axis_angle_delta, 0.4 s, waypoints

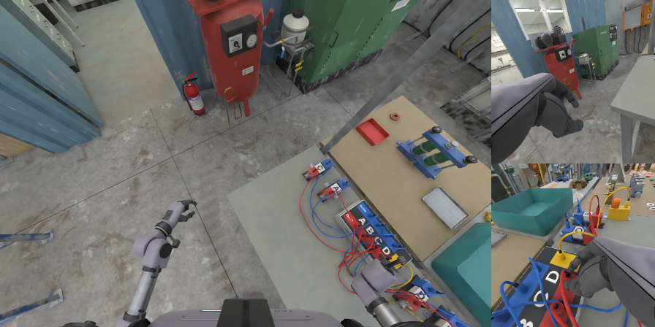R 89 -585 94, 48 -41 -78, -79 -58 -19, 3, tips 15 34 124, 21 58 126, 5 45 63, -12 43 56, -28 40 51. L 298 239 115, 23 -40 -89, -96 6 -28, 12, tips 15 -27 125, 22 -65 125, 5 -44 74, -11 -40 66, -27 -38 60. Base. Head 0 69. Camera 216 0 893, 36 0 -93, 0 -100 0

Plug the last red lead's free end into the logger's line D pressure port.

right position: 0.0 0.1 -0.8; rotation: 0.57 0.62 -0.54 0.1; gripper: 0.0; thumb: 0.3 2.0 -0.7; index: -0.1 -1.9 -0.8; middle: 0.0 0.0 0.0; ring: 0.0 0.0 0.0; little: 0.0 0.0 -0.1
left position: 0.0 0.0 0.0; thumb: 0.0 0.0 0.0; index: 0.0 0.1 0.0; middle: 0.0 0.0 0.0; ring: 0.0 0.0 0.0; little: 0.0 0.0 0.0
base: 0.0 0.0 0.0
